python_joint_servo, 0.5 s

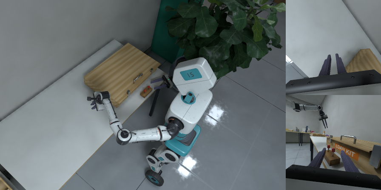R joints 60 71 -121 89 -138 -62 18, 423 -250 869, 53 85 -1, 84 -53 -4, 64. L joints 96 50 -89 82 80 -75 89, 634 324 1021, 42 0 -91, 75 -57 34, 20. Torso joints 375. Base. Camera -17 987 2528, 22 -53 -82, -82 -55 13
right.servo_j([1.049, 1.241, -2.115, 1.560, -2.406, -1.077, 0.313])
right.gripper.move(0.064)
left.servo_j([1.684, 0.872, -1.562, 1.431, 1.396, -1.313, 1.548])
left.gripper.move(0.020)
torso.move(0.375)
base.move(0.000, 0.000, 0.000)

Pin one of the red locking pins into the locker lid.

right.servo_j([1.047, 1.206, -2.104, 1.522, -2.417, -1.092, 0.294])
